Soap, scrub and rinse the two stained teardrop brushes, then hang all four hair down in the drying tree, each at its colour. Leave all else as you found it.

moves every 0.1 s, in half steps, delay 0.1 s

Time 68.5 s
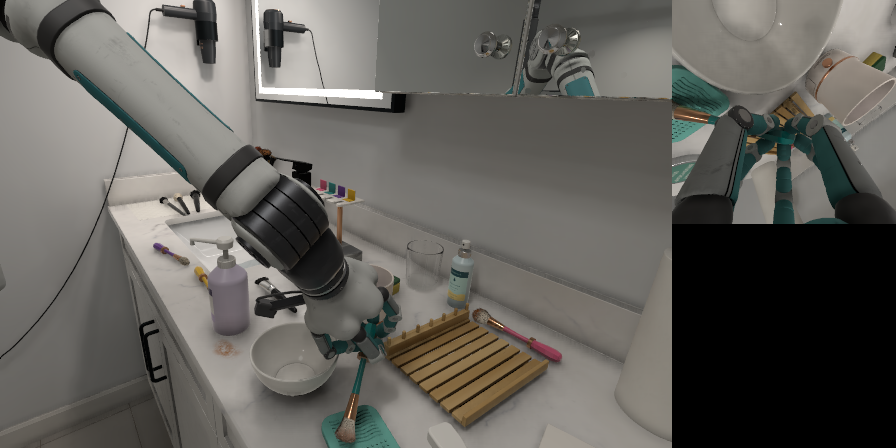C520 R514579352540580545573442538022t500478645i514496646m511516644r491512646l480496645e406471341

R529500463t499509496i485509490m495495497r512491492l515492494
R531498486t499509496
R523498516t499511494i483509488m494492495r513489490l517491492
R509498540t499510495i484509489m494493495r513489491l516491493
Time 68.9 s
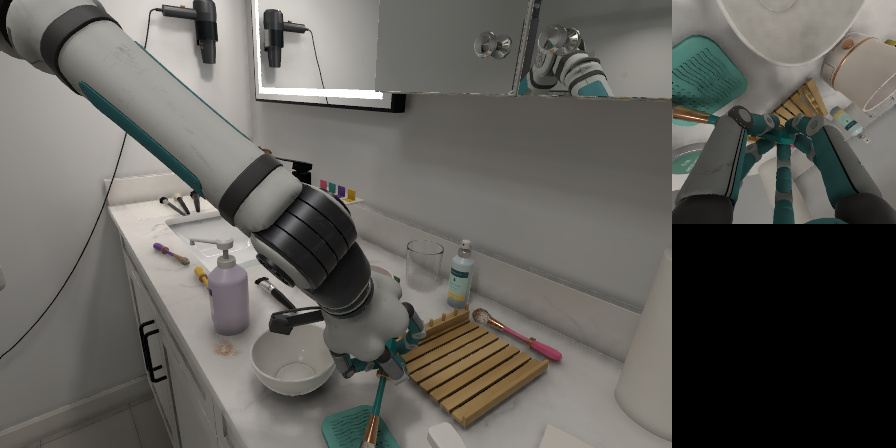C520 R520579348540580545573443538023t500478645i514496646m511517644r491513646l480496645e410476339

R490496553t499509496i486508491m496495497r511491493l514492495
R475498552t499509496i485509490m495494496r512490492l515492494
R466498539t499511495i483509488m494492495r513489490l517491493
R466498515t499512494i481510487m492491494r514487489l520492491
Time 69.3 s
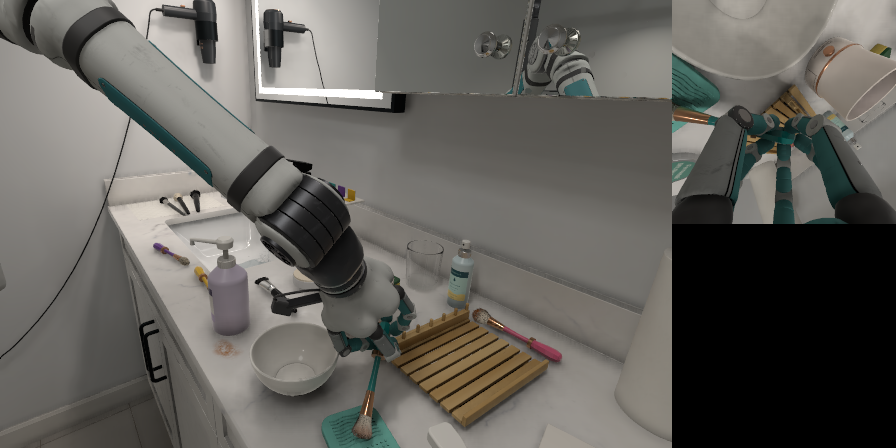C520 R516579358540580544573442538023t500478645i514495646m511516644r491512646l479496645e407471344

R473498487t499513493i480510486m492490493r515486488l521492490
R487500463t499513493r514486488l520491490
R505500449t499513493
R521500448t499510495i485509489m495495496r511490492l515491494
